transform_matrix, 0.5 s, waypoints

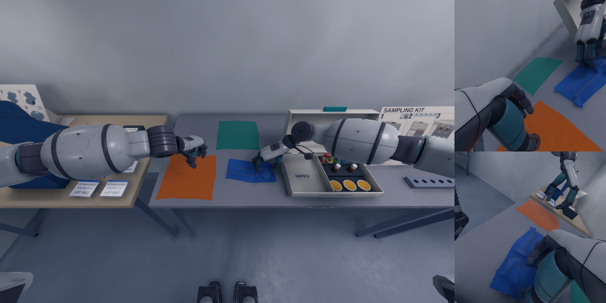R 565 -197 32, -1 0 -100, 0 100 0, 52, tips 22 21 153, 30 93 155, 6 94 155. L 549 134 118, 1 1 -100, -92 38 0, 44, tips 21 -26 153, 30 -90 154, 6 -90 154. Base. Head 0 50. Camera 133 0 672, 64 0 -77, 0 -100 0
right matrix: -1.000 -0.001 -0.007 0.565 -0.001 1.000 -0.002 -0.197 0.007 -0.002 -1.000 0.032; gripper: 0.052; thumb: 0.022 0.021 0.153; index: 0.030 0.093 0.155; middle: 0.006 0.094 0.155
left matrix: -0.382 -0.924 0.006 0.549 -0.924 0.382 0.006 0.134 -0.008 -0.003 -1.000 0.118; gripper: 0.044; thumb: 0.021 -0.026 0.153; index: 0.030 -0.090 0.154; middle: 0.006 -0.090 0.154
base: 0.000 0.000 0.000
head: 0.000 0.873

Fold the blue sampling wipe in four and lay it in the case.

right matrix: -1.000 0.029 -0.006 0.556 0.029 1.000 -0.002 -0.187 0.006 -0.002 -1.000 0.053; gripper: 0.046; thumb: 0.022 0.024 0.153; index: 0.030 0.090 0.154; middle: 0.006 0.091 0.154
left matrix: -0.676 -0.737 0.008 0.566 -0.737 0.676 0.000 0.086 -0.006 -0.006 -1.000 0.115
head: -0.002 0.873
